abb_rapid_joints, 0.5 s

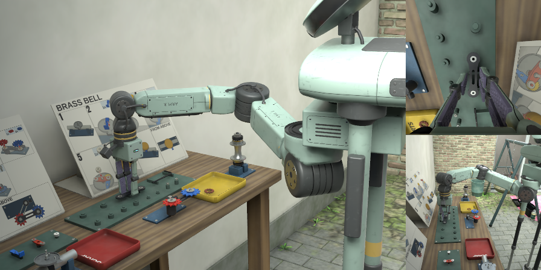R joints 52 104 -88 89 -76 92 -34, 776 -62 37, 0 0 -100, 95 -32 0, 25. Torso joints 618. Camera -90 1233 675, 41 -86 -30, -91 -42 -4
MoveAbsJ [51.8,103.7,-88.4,88.7,-76.4,92.0,-34.2], vmax, fine, tool0;
g_MoveTo 25.2;
Set_torso [618.5];

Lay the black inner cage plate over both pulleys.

MoveAbsJ [51.8,103.6,-88.4,88.8,-76.4,92.0,-34.2], vmax, fine, tool0;
g_MoveTo 9.2;
